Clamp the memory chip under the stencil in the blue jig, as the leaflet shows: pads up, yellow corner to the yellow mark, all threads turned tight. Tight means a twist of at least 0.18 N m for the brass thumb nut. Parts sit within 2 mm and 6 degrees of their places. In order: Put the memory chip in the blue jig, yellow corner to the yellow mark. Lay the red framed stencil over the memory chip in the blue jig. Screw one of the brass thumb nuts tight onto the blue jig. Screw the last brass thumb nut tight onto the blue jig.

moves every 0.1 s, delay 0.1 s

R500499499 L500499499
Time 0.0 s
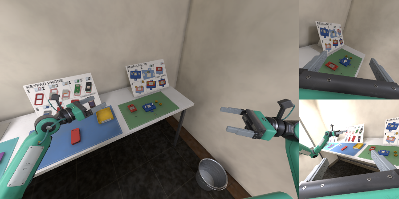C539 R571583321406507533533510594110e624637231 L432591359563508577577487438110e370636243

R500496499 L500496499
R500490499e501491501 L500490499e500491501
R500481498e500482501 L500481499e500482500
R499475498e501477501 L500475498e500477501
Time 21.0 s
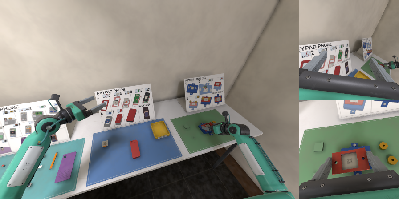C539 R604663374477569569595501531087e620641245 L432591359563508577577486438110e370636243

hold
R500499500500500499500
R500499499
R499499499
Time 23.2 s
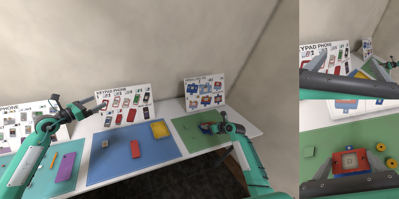C539 R607667379480569569596501528087e609648251 L432591359563508577577486438110e370636243

R500504499
R500504499
R500503499
R499502499
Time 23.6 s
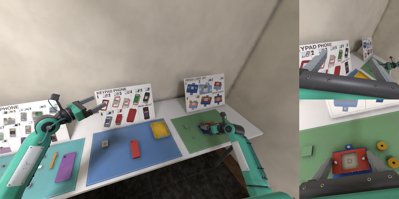C539 R607670379480569569596501528087e608648250 L432591359563508577577486438110e370636243

R499501499
hold
hold
R500499499
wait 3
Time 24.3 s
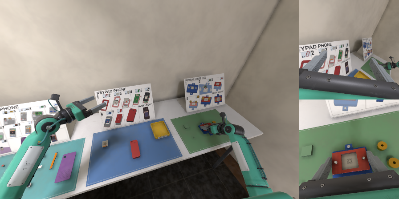C539 R607670379480569569596501528087e608648250 L432591359563508577577486438110e370636243

R500499499500500500513
hold
hold
hold
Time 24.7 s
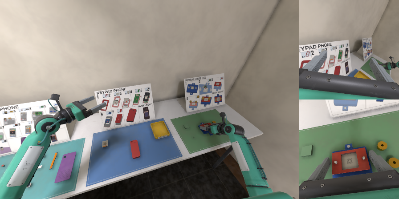C539 R607670379480569569596501528100e608648250 L432591359563508577577486438110e370636243

R500494499
R500481499
R500475499
R500484500
hold
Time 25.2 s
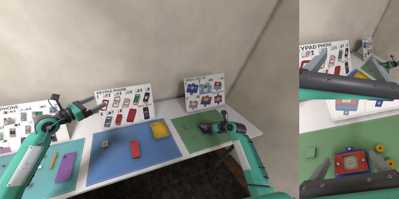C539 R607664379480569569596501528100e609647251 L432591359563508577577486438110e370636243

hold
hold
R503495500497488499460
R506492502494475497460
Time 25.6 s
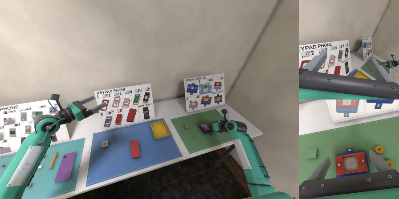C539 R607663379480569569596501528100e609647252 L432591359563508577577486438110e370636243

R510493506491463494460
R512497507489455492476
R514496507490450490500
R514496505492449488500
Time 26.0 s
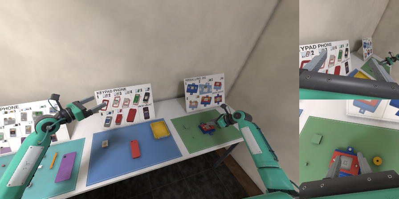C539 R610662382457579544571500570042e623633267 L432591359563508577577487438110e370636243

R513496505494449486500
R513497505497450486500
R513498505500450485500
R513498505503450485500
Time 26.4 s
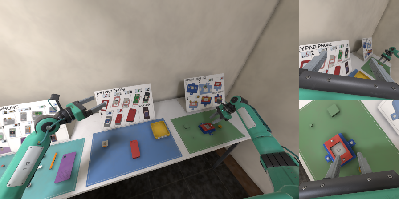C539 R616661385456590502505500600042e625616291 L432591359563508577577486438110e370636242

R513499506505449486500
R513500507507449487500
R513501507510450489500
R513502506512451491500
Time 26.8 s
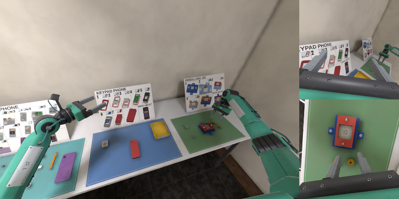C539 R622662388482597485435500576042e622607303 L432591359563508577577486438110e370636242

R512504505513453493500
R510507505512458496500
R506513503507473498500
R503516501504487499500
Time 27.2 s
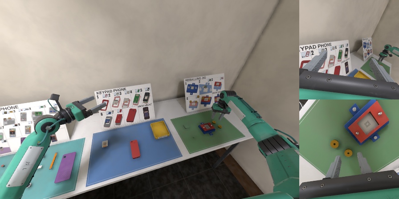C539 R627664390499600497402500519042e626607299 L432591359563508577577487438110e370636242

R500512500
R500503499500499500500
hold
hold
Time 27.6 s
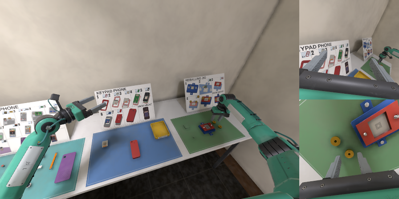C539 R628669391500600500400500507042e626608298 L432591359563508577577486438110e370636242

hold
hold
R499506499501500500494
R499512499
R499515498
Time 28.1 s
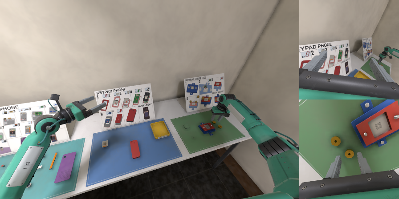C539 R628670391500600500400500507036e626608298 L432591359563508577577486438110e370636242

R499513499
R499508499
hold
hold
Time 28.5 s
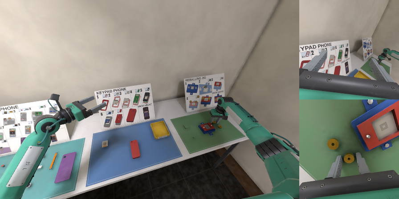C539 R628675391500600500400500507036e624610298 L432591359563508577577486438110e370636242

hold
hold
R499499499500500500485
hold
hold
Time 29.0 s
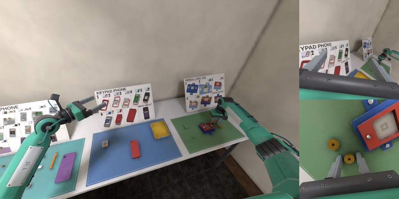C539 R628676391500600500400500507032e624610298 L432591359563508577577486438110e370636242

hold
R500495499
R499480498500498500496
R498466498500493500500e510486499
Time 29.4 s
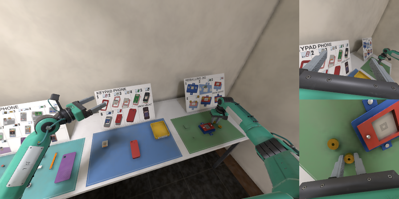C539 R628674391500600500400500507025e624610298 L432591359563508577577486438110e370636242

R496467495500475500500
R494476493500457500500
R492486492500448500500
R491492492499446500500
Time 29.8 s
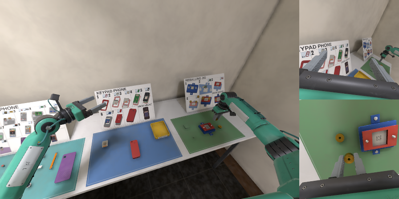C539 R626663389500600501407500464025e629605296 L432591359563508577577487438110e370636242

R492495491499446500500
R491496491500445500500
R492497491500447500500
R492498491500447500500
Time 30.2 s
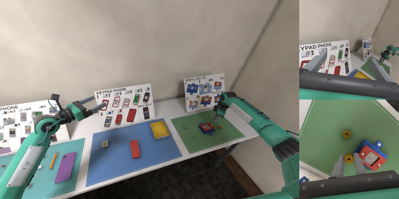C539 R622661386500600500461500408025e633602293 L432591359563508577577486438110e370636242

R492499492500447500500
R492499492500446500500
R491499492499446500500
R491499491499446500500
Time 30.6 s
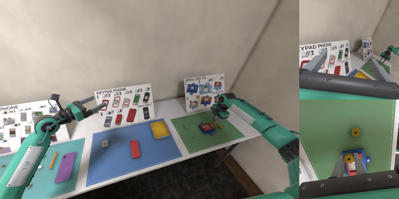C539 R619662383500600500538500407025e636600291 L432591359563508577577486438110e370636242

R493500492500450500500
R493501493500455500500
R495504494500467501500
R496506496500479501500
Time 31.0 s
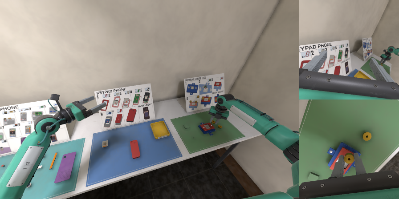C539 R616663380500600500588500453025e638598290 L432591359563508577577487438110e370636242

R498505497500490500500
hold
hold
R500498499500500500500
hold
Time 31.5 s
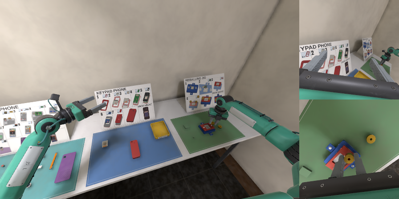C539 R615665379500600500594500465025e638598289 L432591359563508577577486438110e370636242

hold
hold
R499501498
R499503498
R498504498
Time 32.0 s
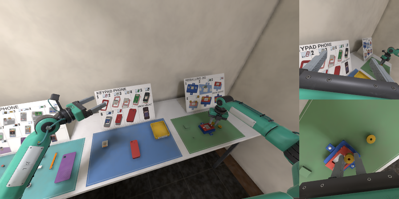C539 R615665379500600500594500466025e638599289 L432591359563508577577486438110e370636242

R499503498
R499502498
R500501499
R499502499
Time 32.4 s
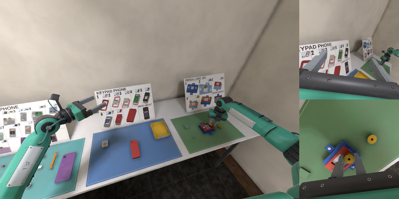C539 R615667379500600500594500465025e637599289 L432591359563508577577486438110e370636242

R499502499
R499502499
R499501499
R499502499
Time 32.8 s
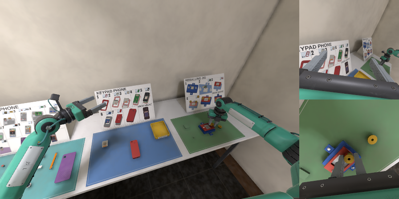C539 R615668379500600500594500465025e637600289 L432591359563508577577487438110e370636243

hold
R500499499
R499499499
hold
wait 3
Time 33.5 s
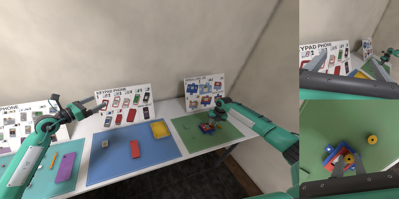C539 R615668379500600500594500465025e637600289 L432591359563508577577486438110e370636242

R499499499501502500500
R499499499501509500500
R499499499500528500500
R499499499500548500500
R499499499501558500500
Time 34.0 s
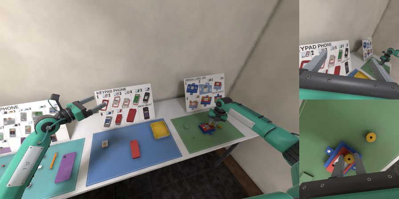C539 R615668379500600500586500448025e637600289 L432591359563508577577486438110e370636242

R499499499501560500500
R499499499500560500500
R499499499500560501500
R499499498501561500500
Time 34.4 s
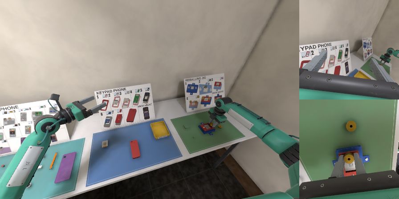C539 R615668379500600500517500401024e636603288 L432591359563508577577486438110e370636242

R499499498501560500500
R499499498500560500500
R499499498500560501500
R499499498500560500500e494508501
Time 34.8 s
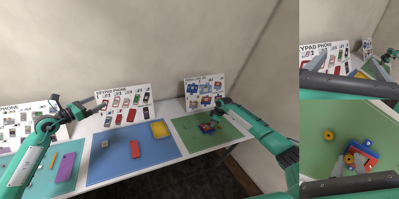C539 R615668379500600500435501424025e634607287 L432591359563508577577486438110e370636242

R499499498500561500500
R499500498500561500500
R499500498501561500500
R498500498501560500500
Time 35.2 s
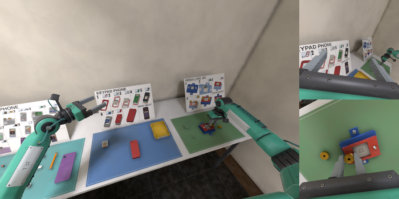C539 R615668379500600500400500502025e632611287 L432591359563508577577486438110e370636242

R498500497500560501500
R498500497500561501500
R498500497500561501500
R498500497500560500500e489513501
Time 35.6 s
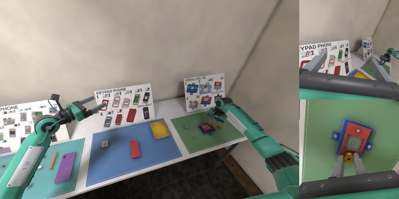C539 R615668379500600500439500579025e628616286 L432591359563508577577486438110e370636242

R498500497500560500500
R498500497500560500500
R497500497500560501500
R497500497500560501500
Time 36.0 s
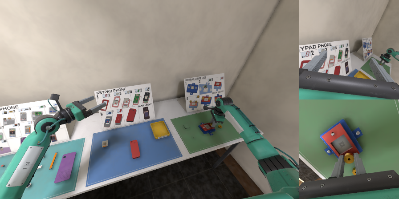C539 R616667379501600500522500597025e623622286 L432591359563508577577486438110e370635242

R497500497500556500500
R497500497500536500500e488508502
R497500497500514500500
hold
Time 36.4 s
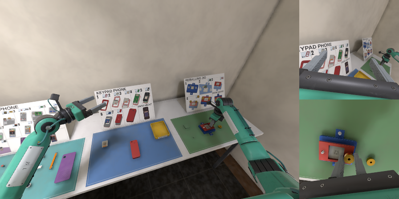C539 R616667379500600501582499557025e617628286 L432591359563508577577487438110e370636242

hold
R499498499500500500500
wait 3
R499499499500500500500
hold
hold
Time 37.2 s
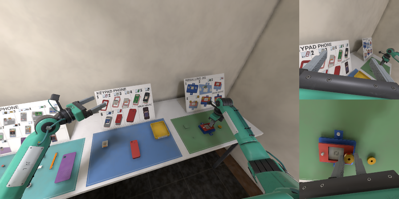C539 R616668379501600501584499554025e617628287 L432591359563508577577486438110e370636242

hold
R499499499500499500510
R498499498500496500506
R498500498499490500500
R499499498499472500500
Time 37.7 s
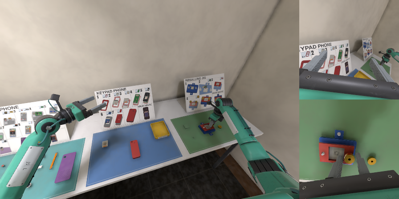C539 R615668379500600501583499556030e617628287 L432591359563508577577486438110e370636242

R500499499500454501500
R500499499500445501500
R500498499500444500500
R500498499500443500500
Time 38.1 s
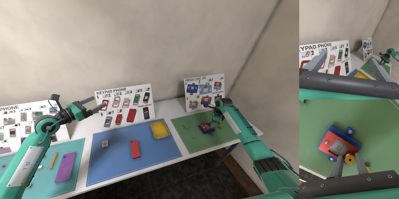C539 R615668379500600500539500592031e622624286 L432591359563508577577486438110e370636242

R500499499500443500500e513484502
R500499500500443500500
R500498499500443500500
R500498499499443500500
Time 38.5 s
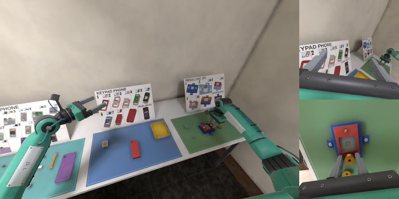C539 R615668379500600500458500591031e627618286 L432591359563508577577486438110e370636242

R500498499499444500500
R500498499500443501500
R500499499500444500500
R500499499500444500500
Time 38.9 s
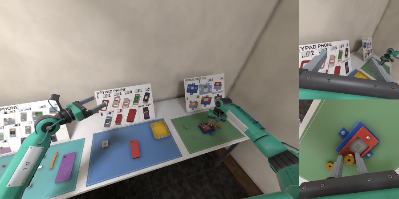C539 R615668379500600500404500529031e631613287 L432591359563508577577486438110e370636242

R499498499500443500500
R500498499500443500500
R499499499499444500500
R500499499499443500500
